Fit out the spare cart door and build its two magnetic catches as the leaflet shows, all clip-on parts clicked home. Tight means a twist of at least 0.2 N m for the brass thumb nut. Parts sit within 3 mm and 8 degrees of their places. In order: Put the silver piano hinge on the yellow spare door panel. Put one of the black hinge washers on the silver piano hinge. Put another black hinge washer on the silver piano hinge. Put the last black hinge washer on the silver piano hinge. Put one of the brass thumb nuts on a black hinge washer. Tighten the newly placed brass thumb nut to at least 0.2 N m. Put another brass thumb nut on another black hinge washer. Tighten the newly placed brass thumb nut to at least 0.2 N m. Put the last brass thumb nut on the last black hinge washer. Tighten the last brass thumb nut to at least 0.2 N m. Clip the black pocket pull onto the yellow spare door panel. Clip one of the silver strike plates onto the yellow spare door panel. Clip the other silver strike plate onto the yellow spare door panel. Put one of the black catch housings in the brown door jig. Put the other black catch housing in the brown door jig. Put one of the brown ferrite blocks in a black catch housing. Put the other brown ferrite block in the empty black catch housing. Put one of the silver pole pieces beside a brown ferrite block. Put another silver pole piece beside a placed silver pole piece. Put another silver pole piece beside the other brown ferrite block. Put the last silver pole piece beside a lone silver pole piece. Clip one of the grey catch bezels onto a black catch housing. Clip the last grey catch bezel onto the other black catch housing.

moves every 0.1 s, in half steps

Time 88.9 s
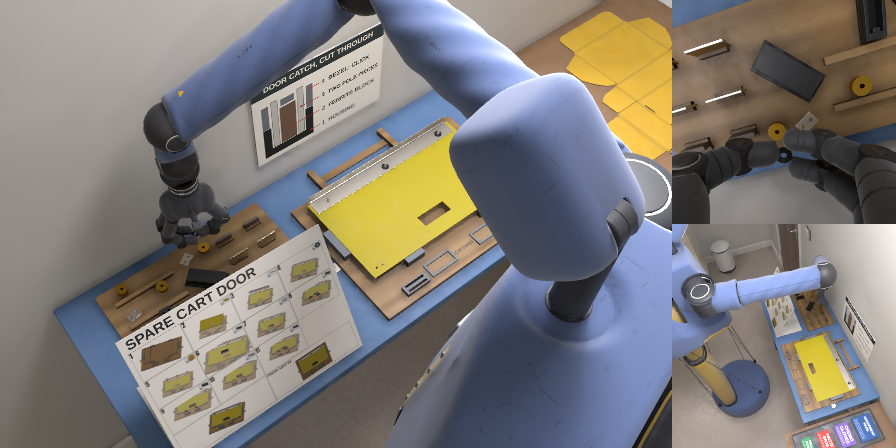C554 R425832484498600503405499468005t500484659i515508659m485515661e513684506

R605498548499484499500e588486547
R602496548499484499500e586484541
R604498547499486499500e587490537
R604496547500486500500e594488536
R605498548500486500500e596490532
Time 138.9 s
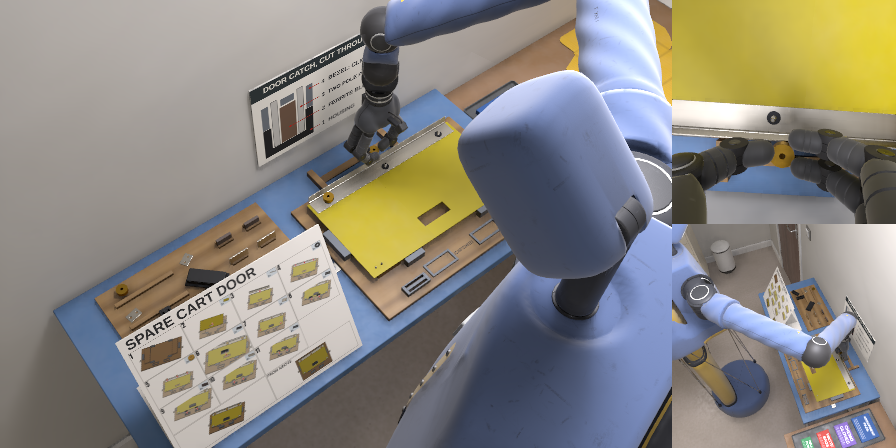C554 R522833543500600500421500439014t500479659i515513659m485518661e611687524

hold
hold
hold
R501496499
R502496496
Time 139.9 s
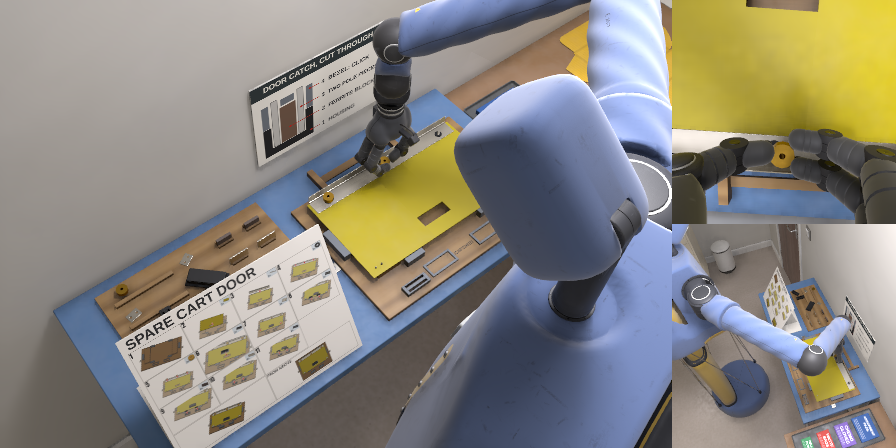C554 R529834535500600500421500439014t500479659i515513659m485518661e620690522

R541506441499500501500
R525516462
R512524481
R502522493
R500516497
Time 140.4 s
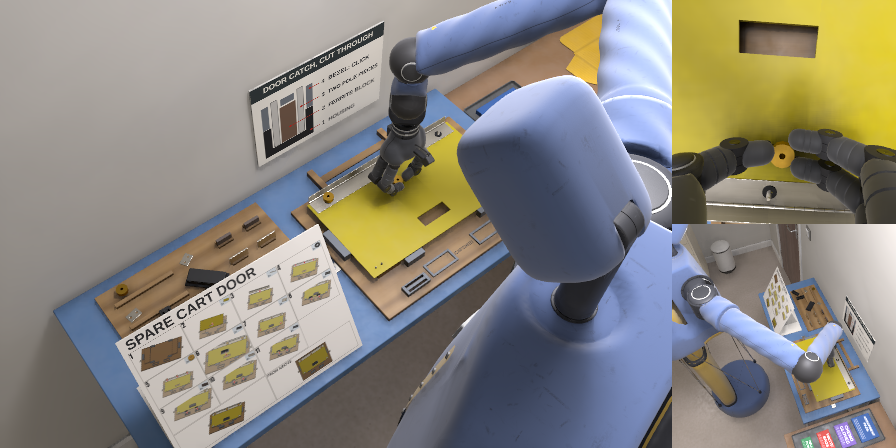C554 R535839526500600500421500439014t500479659i515513659m485518661e625693520

hold
Rm500495498
Rt500504498i500499499m500494497
hold
R503500497t500503499m500495498
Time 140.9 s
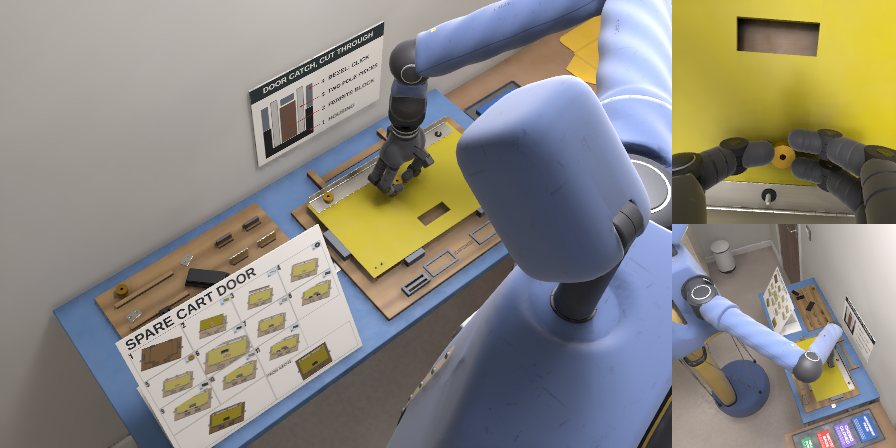C554 R535840526500600500421500439014t500479659i515513659m485518661e625693520

Rt500501500i500500501m500498500
Rt500499500i500501501m500501500
Rt500497500i500503501m500502500
Rt500496500i500504500m500504500
Rt500495500i500506500m500505500
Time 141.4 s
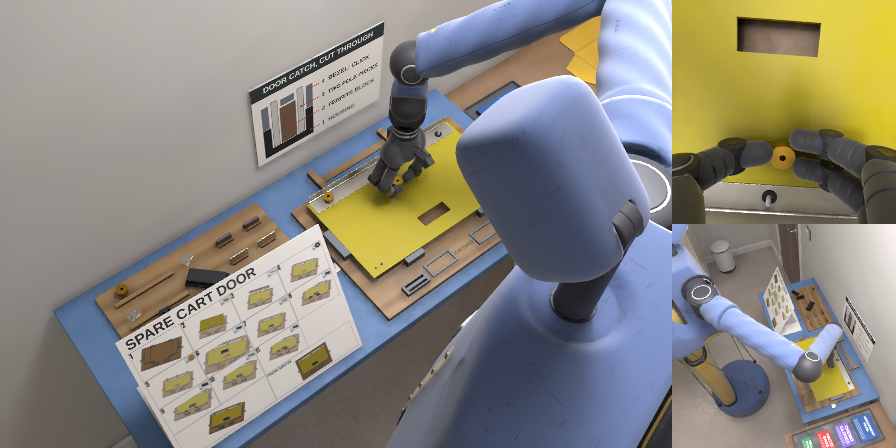C554 R535841526500600500421500439017t500478659i515514660m485520661e625693520

Rt500495500i500511500m500507500
Rm500505499
hold
hold
hold
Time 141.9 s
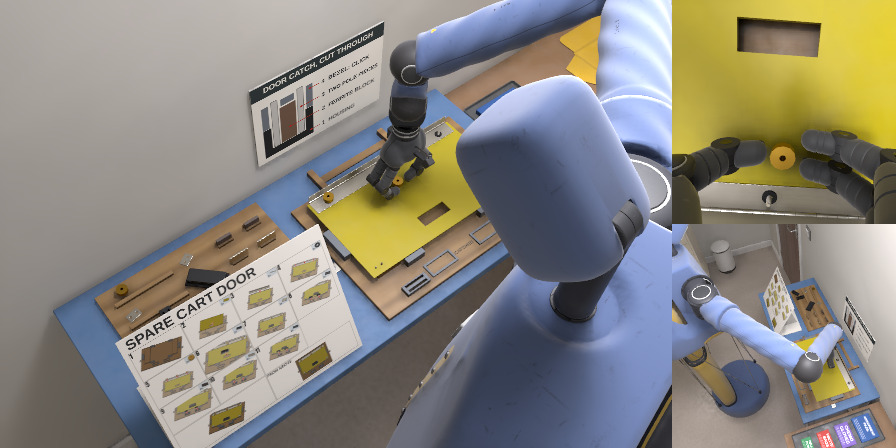C554 R535841526500600500421500439031t500472659i515526660m485526660e625693520

hold
R500494497
R500486497m500499500
R500478497e504492499
R500472497e504488499
R500472497
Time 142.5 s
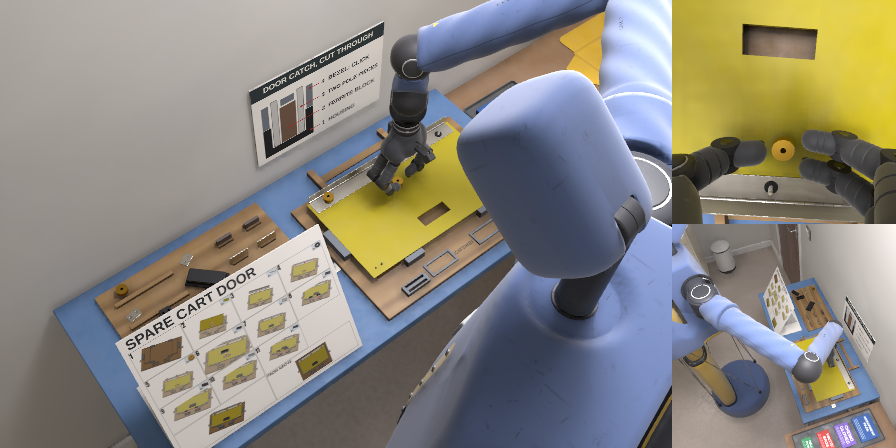C554 R535836526500600500421500439031t500472659i515526660m485526660e627691520

R500484497
hold
hold
hold
hold
R499494496
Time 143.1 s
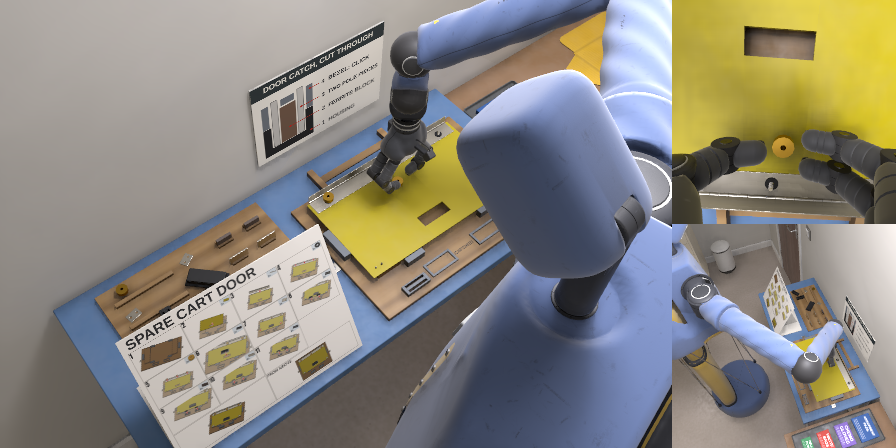C554 R535835526500600500421500439031t500472659i515526660m485526660e627691520

hold
hold
hold
R500500497500502500500t500502500i500499500m500499500
Rt500504498i500497499m500497499
R500500497t500502500i500499500m500499500
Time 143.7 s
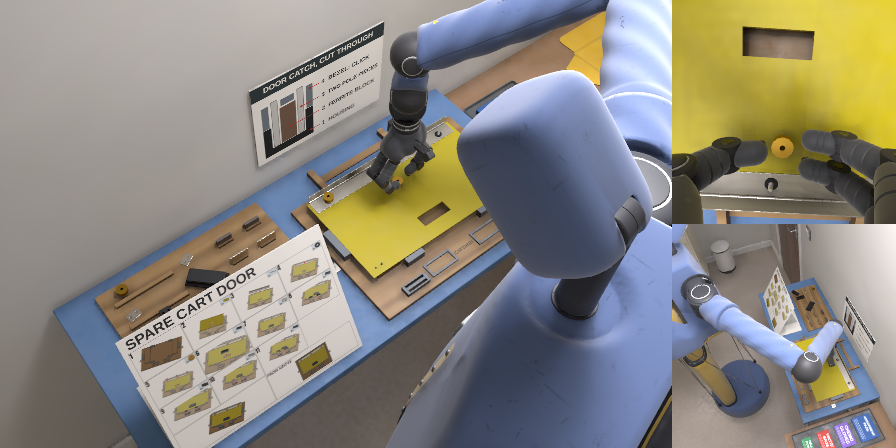C554 R535835526500600499420499440029t500474658i515525660m485525660e627691520

Rt500504499i500497499m500497499
Rt500499501i500500501m500501501
hold
R500498497m500501501
R500508497
R500520497
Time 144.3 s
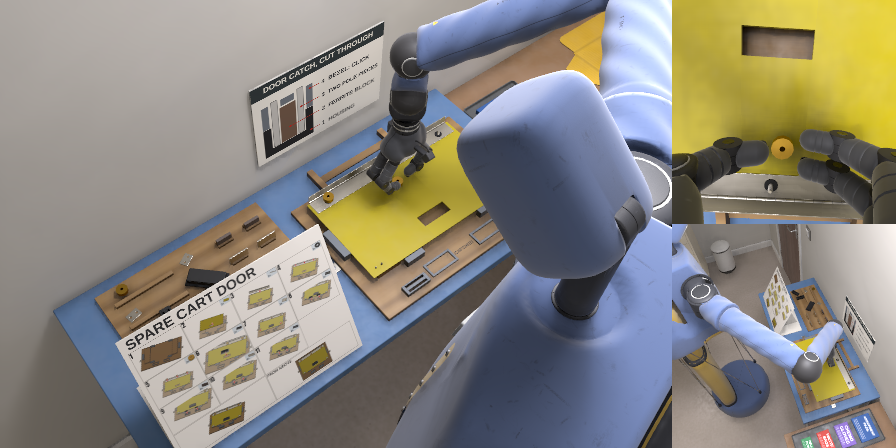C554 R535837526500600499420500440028t500474659i515524660m485524660e626691520

R499520499
R499512499
R502504496
R502500496
hold
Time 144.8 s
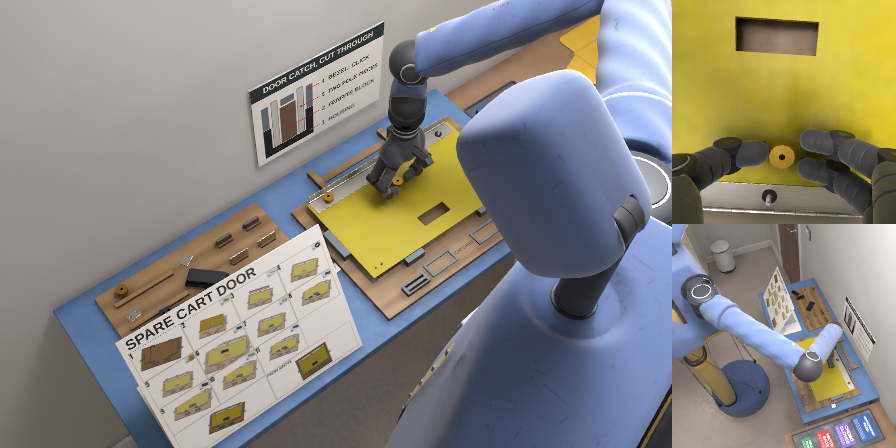C554 R535841526500600500420500440028t500474659i515524660m485524660e625693520

hold
Rt500505500i500496500m500495500
Rt500506500i500495500
Ri500495500m500495500
Rt500503500i500495500m500495500
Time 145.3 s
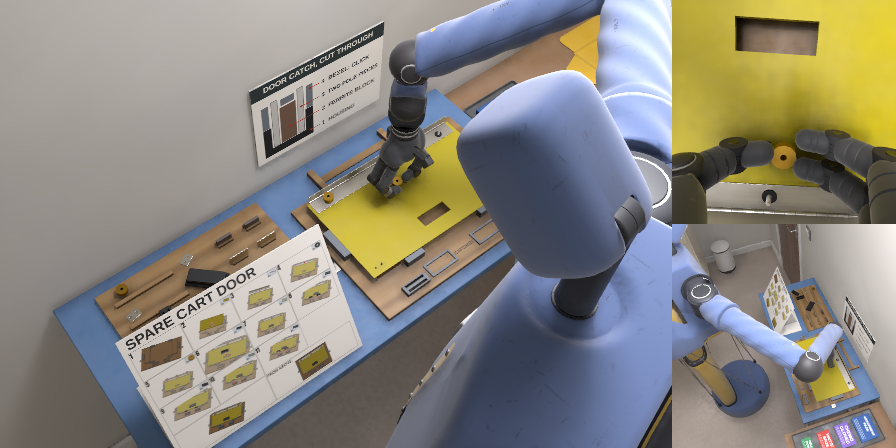C554 R535841526500600500420499440018t500479659i515520660m485520660e625693520

Rt500498500i500499500m500499500
Rt500500499i500499499m500498499
Rt500502498i500498499m500497498
Rt500505497i500497498m500496497
R500494497t500503498m500497498
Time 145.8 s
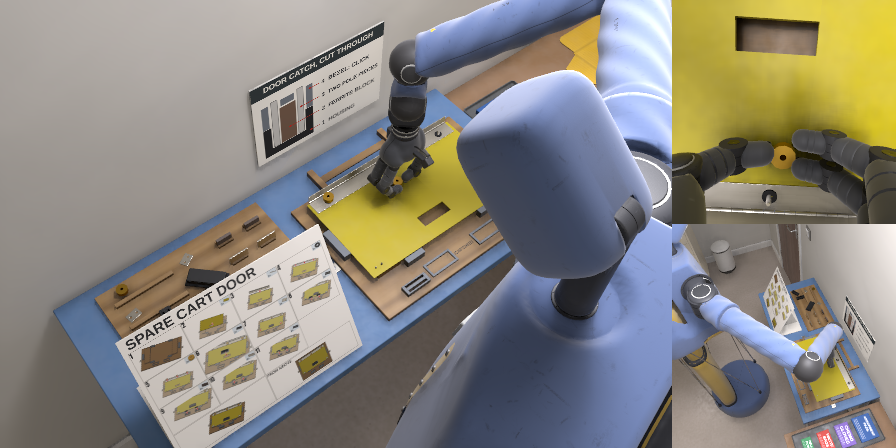C554 R535841526500600500420499440016t500479658i515516659m485519660e625693520

R500486497t500505498i500497499m500495498
R500476497m500494498
R500470497t500505498i500498500
R500470497t500505498i500498500m500493498
R500480497m500492497
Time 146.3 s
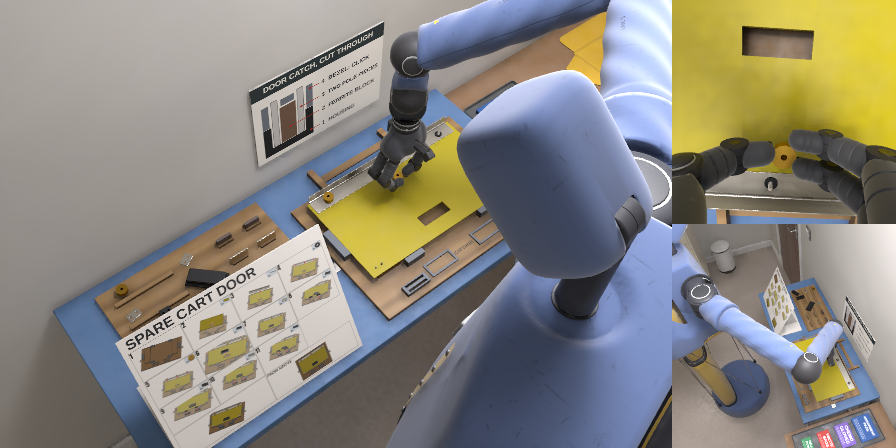C554 R535835526499600500420499440014t500480658i515514658m485519660e627691520

Rt500506498i500498500
hold
hold
R494488505m500492497
R486482515t500505497
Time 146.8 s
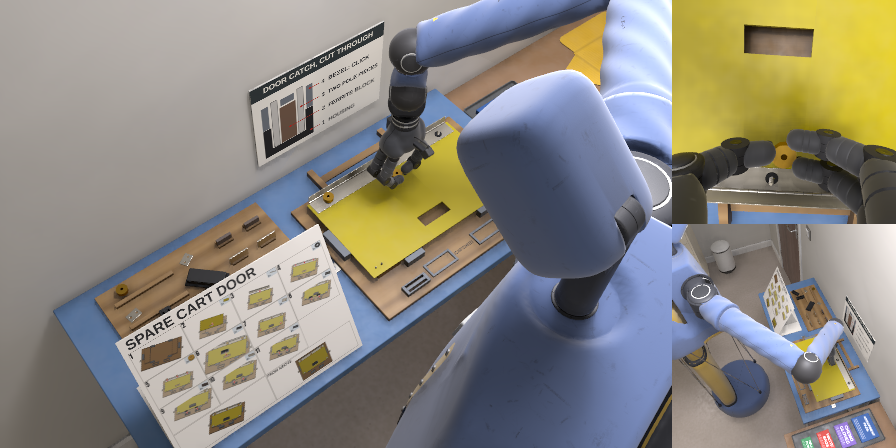C554 R534834527500600500420499440013t500480659i515512658m485519661e627691520

R471486534t500504498i500501500m500493497e468494510
R458494552e451494514
R453496558t500503498m500494497e445500514
R456496556i500501501e447502513
R470498541
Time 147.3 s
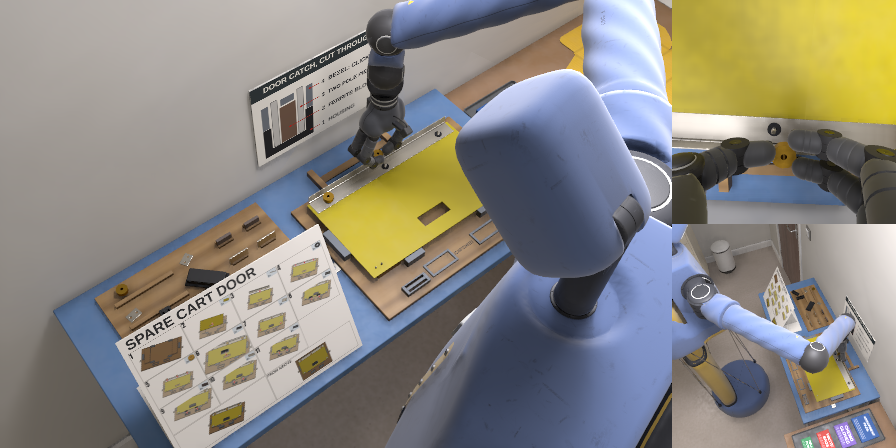C554 R523833542500600499420499440013t500480659i515513659m485519661e615690523

R480498523
R493498507
Rm500494498
R501496499
hold
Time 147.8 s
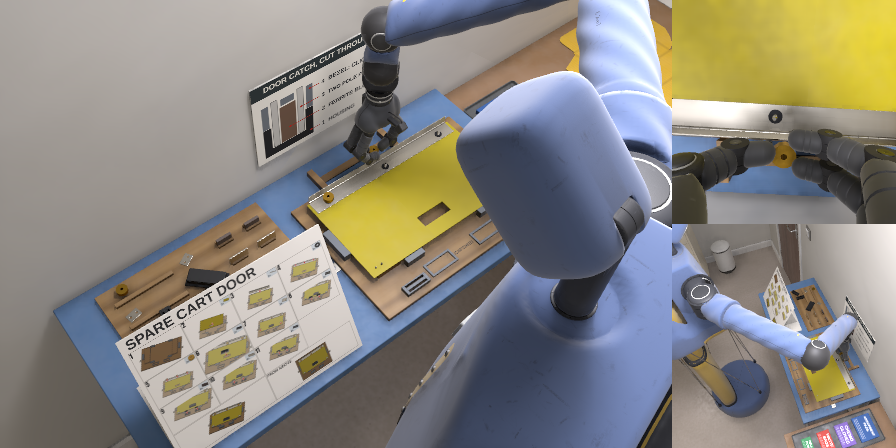C554 R521833544500600499420499440013t500480659i515513659m485519661e613690523

hold
hold
R513498488t500503499i500501500
R528500480
R535506476
R532510479
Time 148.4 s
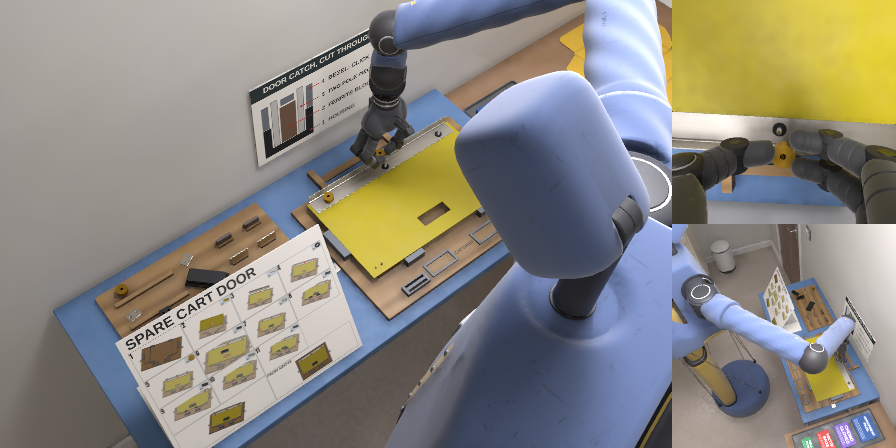C554 R526834541500600500420500440014t500480659i515514659m485518661e617691522

R519514485
R505516493
R500514497
R500508497
R500502497
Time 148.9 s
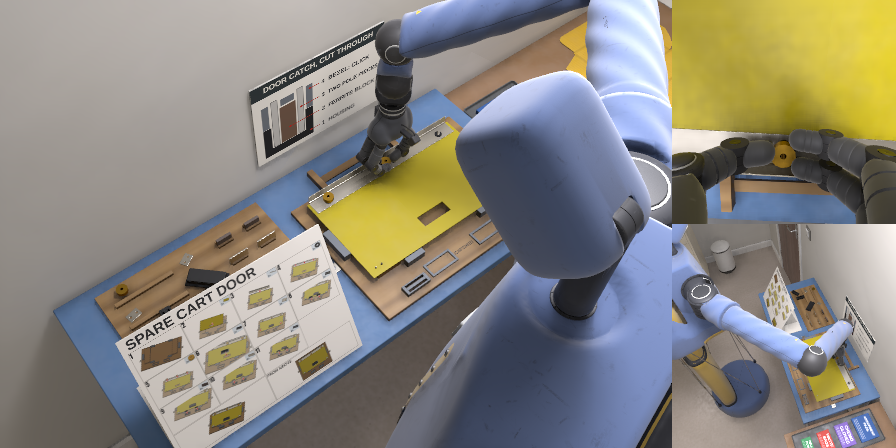C554 R529838540500600500420500440014t500480659i515514659m485518661e618692522

Rt500504498
Ri500499500
hold
Rt500503498m500495498
Rt500501500i500501500m500498500
Rt500499500m500501500
Rt500498500i500503500m500502500
Rt500496500i500504500m500504500
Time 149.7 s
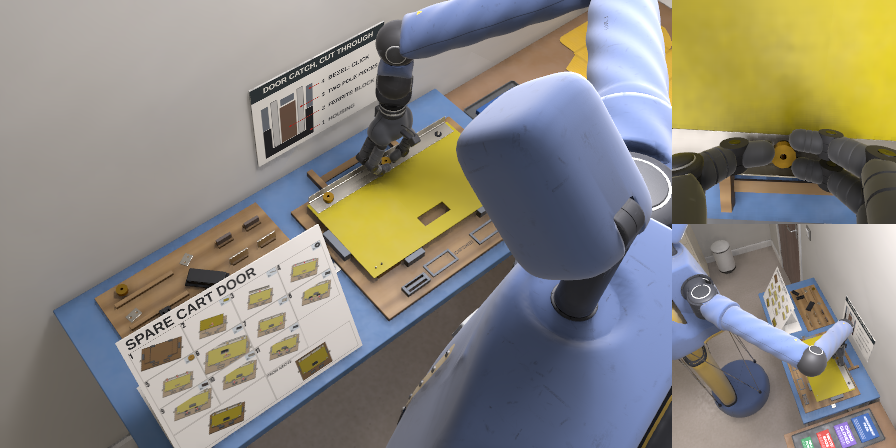C554 R529839540500600500420499440015t500479659i515514659m485519661e618692522

Rt500495500i500505500m500505500
Rt500495500i500508501m500506500
Rt500498500i500507501m500503500
hold
Rm500500499
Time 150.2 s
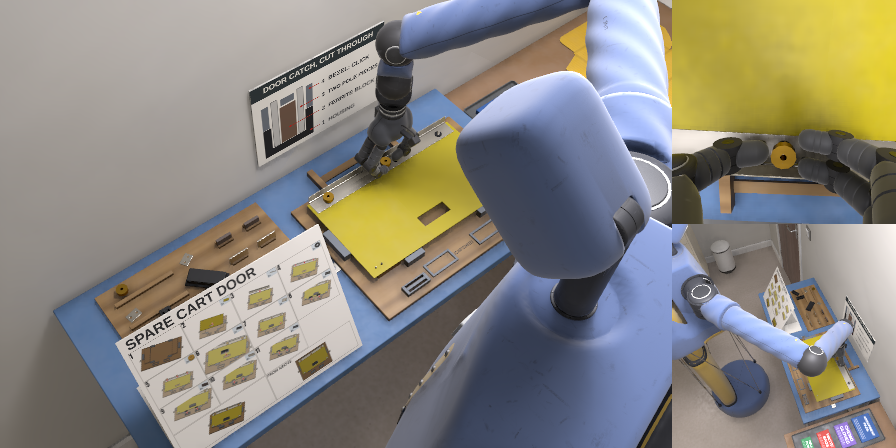C554 R529839540500600500420499440028t500474659i515523660m485525661e618692522

hold
R502498490
R507500483
R521502476e513500496
R538506474e529498493
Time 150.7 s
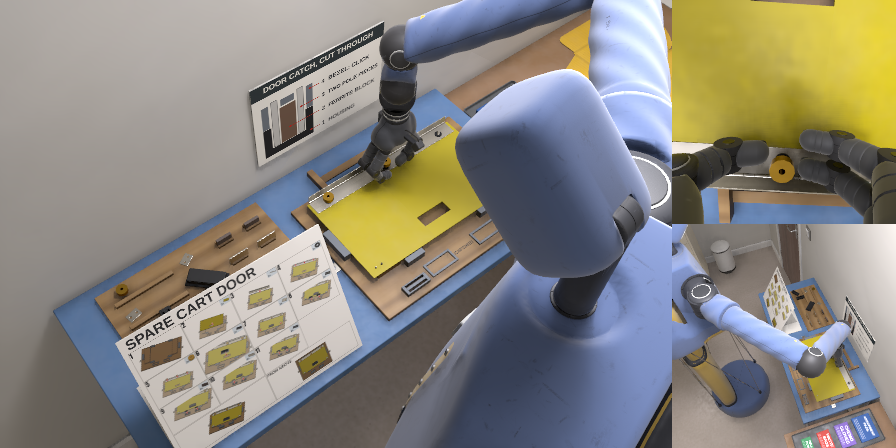C554 R532840536500600500420500440028t500474659i515524660m485525660e620692522

R547506490
R543504509
R519502515
R495502510
R482498500501500499500
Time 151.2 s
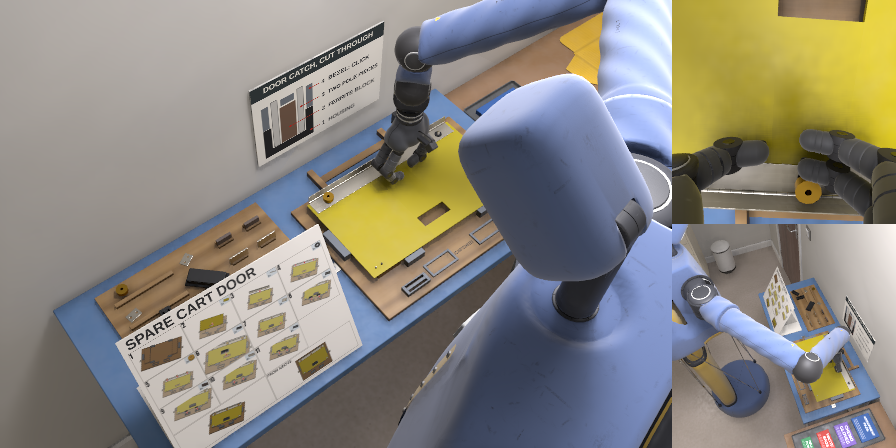C554 R538842538500600499420499440028t500474659i515524660m485525660e626693520

R476496494
R473496497m500501501
R471496504
R474496513
R478496517
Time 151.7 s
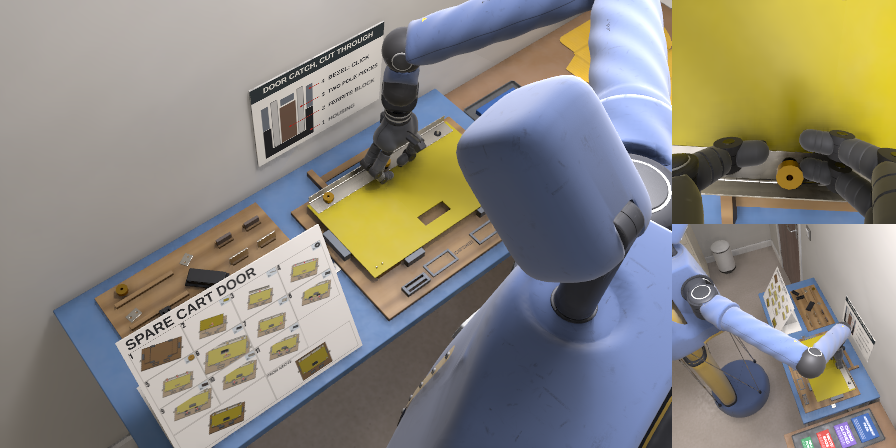C554 R532842539500600500421500439029t500474659i515524660m485527661e620693522

R486496505
R492496485m500497499
R511494471m500497499
R533494471m500499500e529494493
R544496490
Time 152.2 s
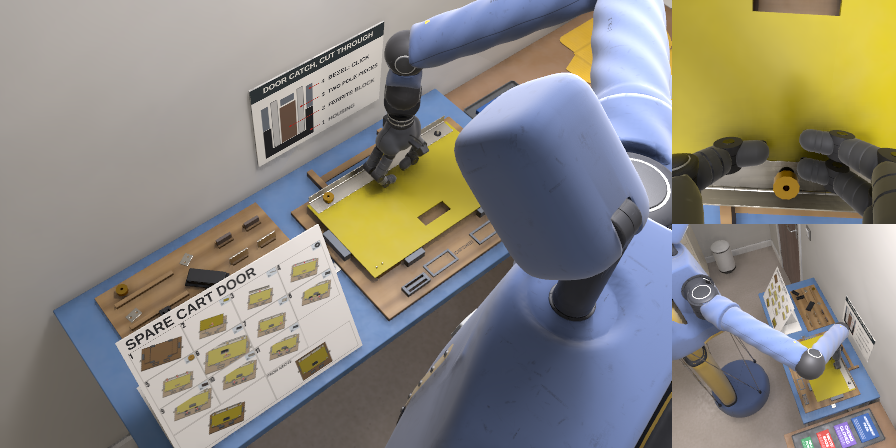C554 R535841535500600500420500440028t500474659i515524660m485524660e622693521

R542498511
R522498515
R495496510
R480496499
R478496493
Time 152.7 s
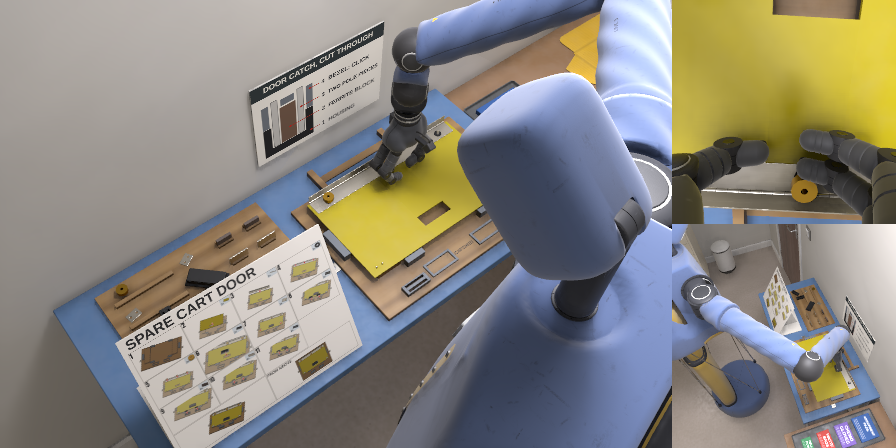C554 R537842538500600500420500440027t500474659i515524660m485523660e625693520

R476496497
R473496506m500502500
R472496514
R478496517
R484496503
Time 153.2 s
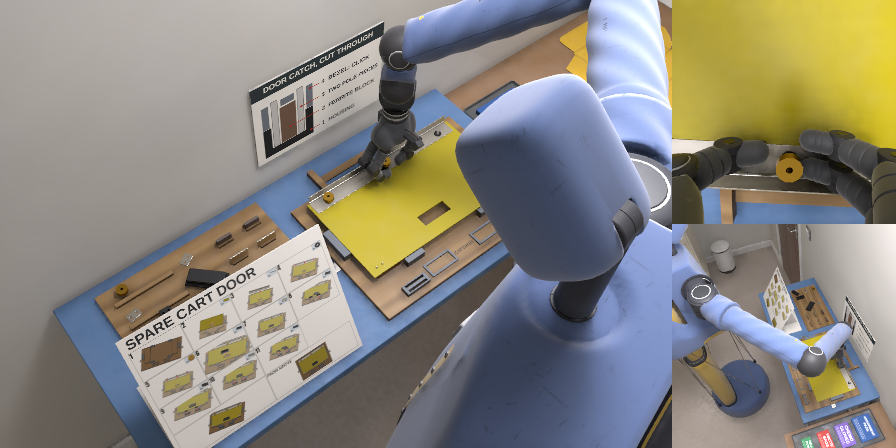C554 R530842540500600500420500439029t500474659i515524660m485527661e619693522

R492496485m500497499
R513496472
R534496469
R546496488e534498490
R543496509e530492492
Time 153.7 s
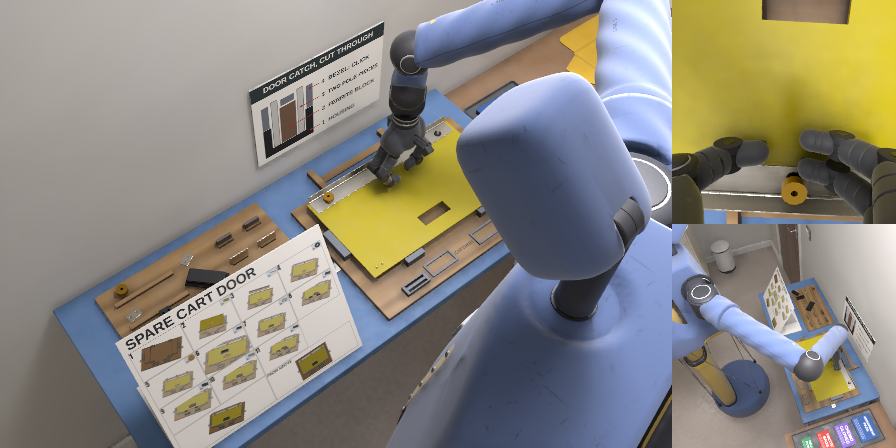C554 R536841536500600500420500440028t500474659i515524660m485525660e624693520

R519498515
R495498510
R482496500
R478496493
R475496496
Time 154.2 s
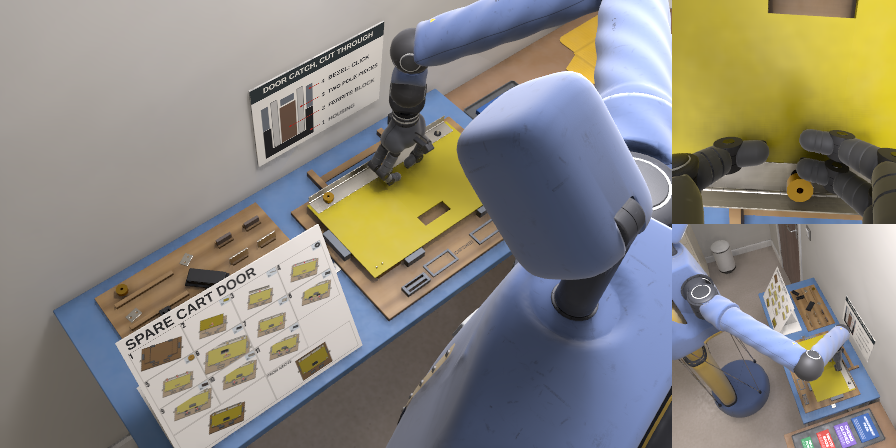C554 R536842537500600500420500439027t500474659i515524660m485524660e624692521

R473496506
R475496514
R479496516
R484496503
R492496485m500497499
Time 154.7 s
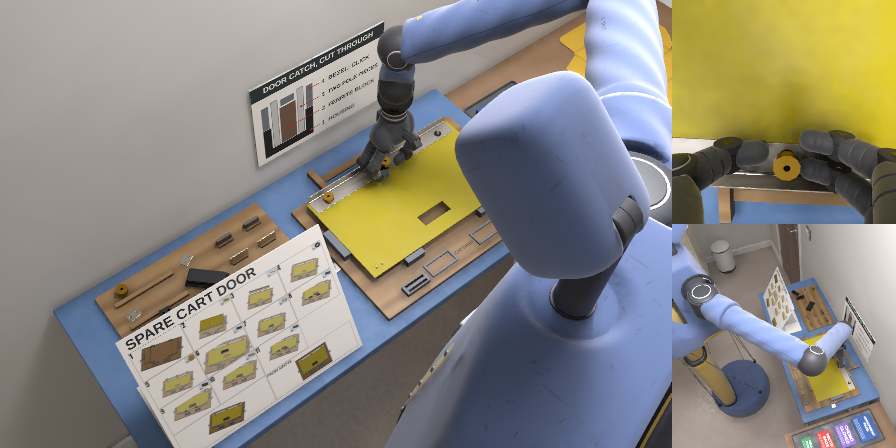C554 R530842539500600500420500440028t500474659i515524660m485525660e618693522

R513496472
R533496471
R544496490
R543496509
R521498514
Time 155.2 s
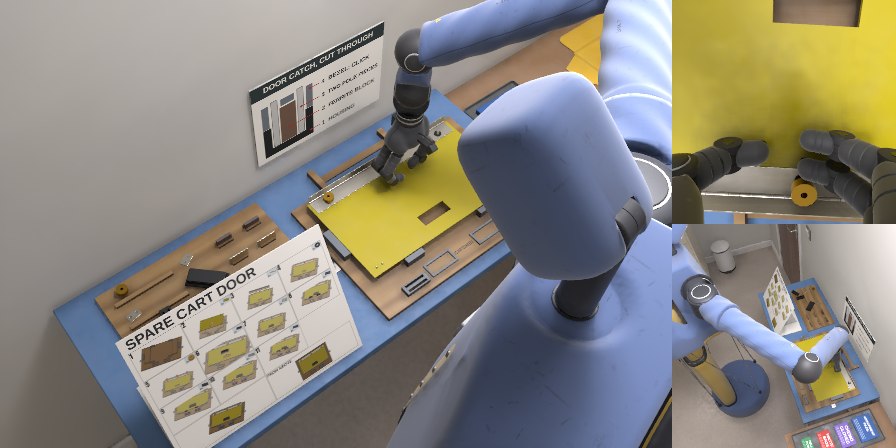C554 R538841537500600500420500440028t500474659i515524660m485524660e626693520

R495498510e486494505
R482496500e477496507
R478494493
R476496497
R473496506m500501501
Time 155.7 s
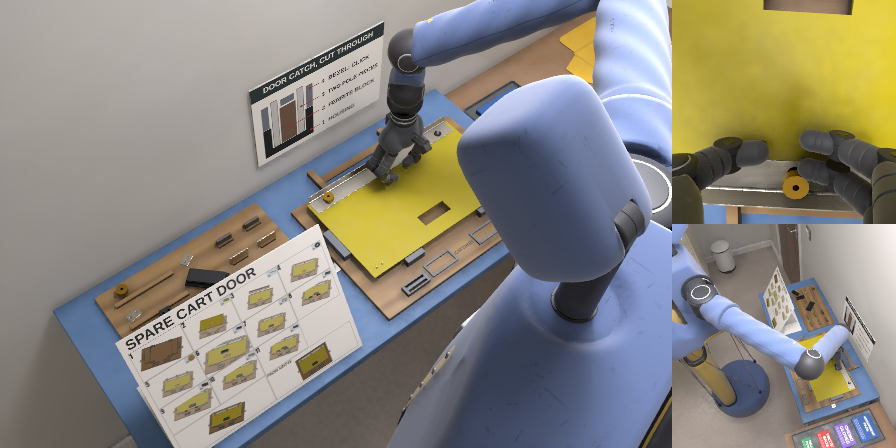C554 R534842538500600500420500439028t500474659i515524660m485525660e623693521

R475496514
R479496516
R484496503m500498499
R492496485m500497499
R513496472m500497499
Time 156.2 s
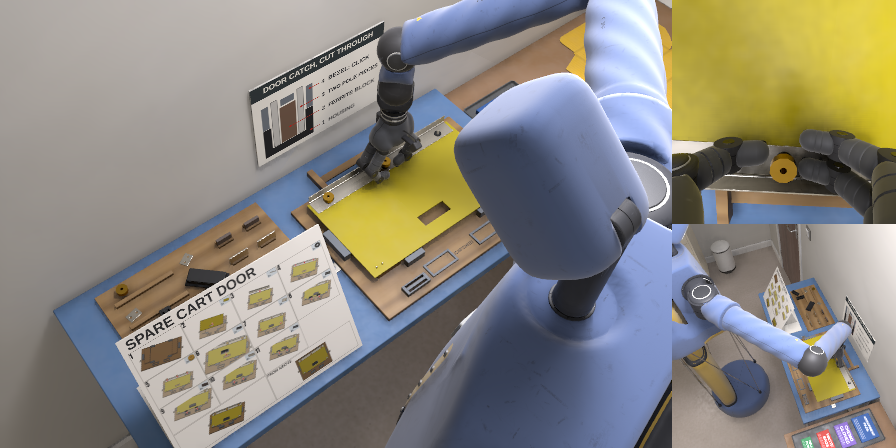C554 R530842538500600500420500440028t500474659i515524660m485525661e618693522

R533494471m500499500
R544496490
R543498509
R521498514
R495498510
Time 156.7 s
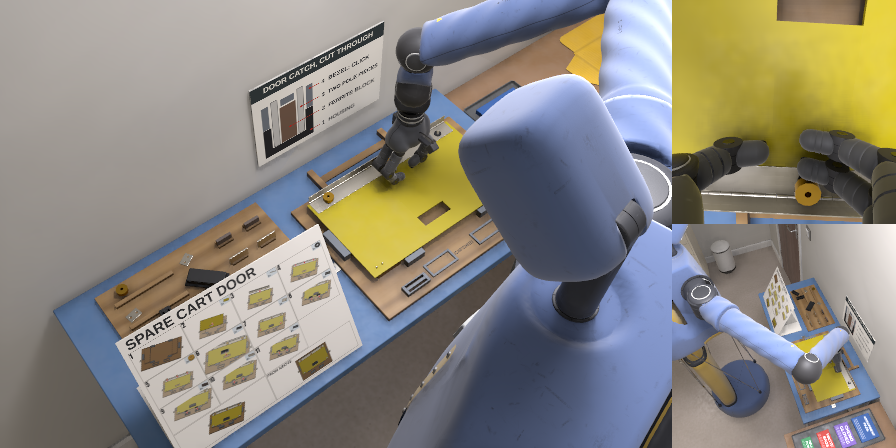C554 R538842538500600500420500440028t500474659i515524660m485524660e626693520

R482496500e478500506
R478496493e474500507
R475496496m500501500e470500508
R473496506
R475496514
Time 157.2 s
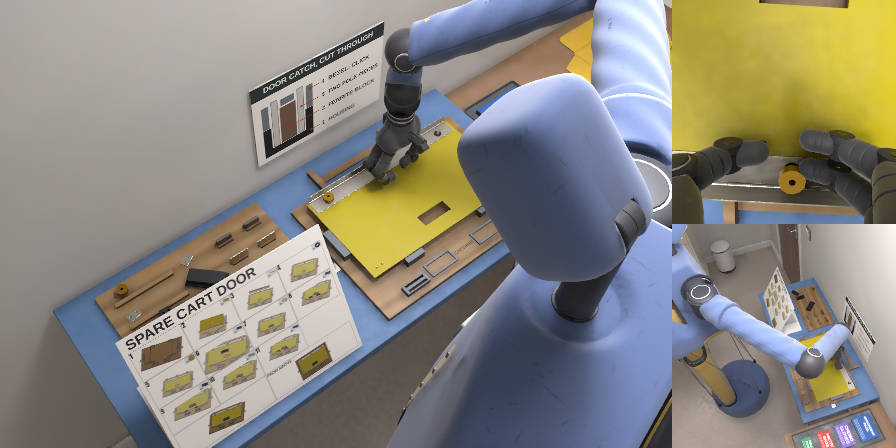C554 R533842538500600500420500439029t500474659i515524660m485527661e621693521

R479496516
R484496503
R489496488m500497499
R495494486
R498494491
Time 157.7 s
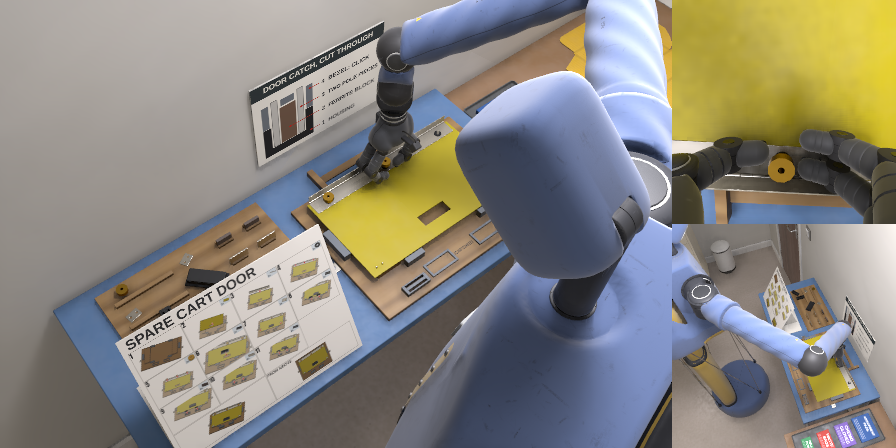C554 R529841538500600500420500440028t500474659i515524660m485525660e618693522

hold
hold
R518498487
R535498479
R546496491
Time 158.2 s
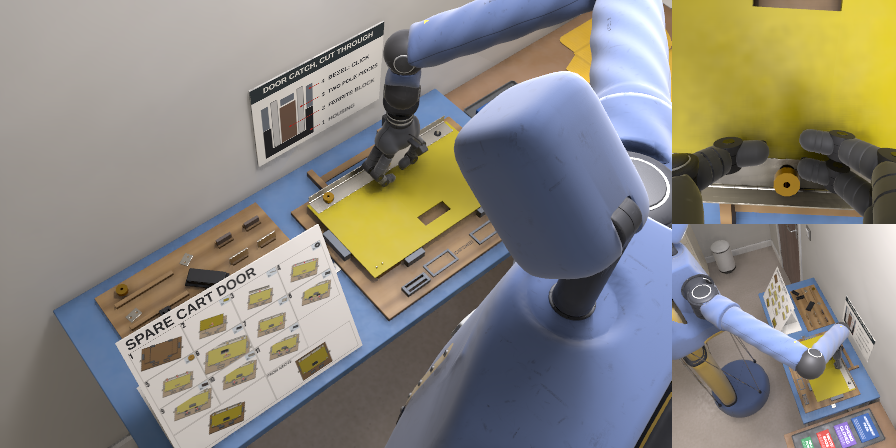C554 R533842536500600500420500440028t500474659i515524660m485525660e621693521

R543496509
R522498515
R495498510
R480496499
R476496494
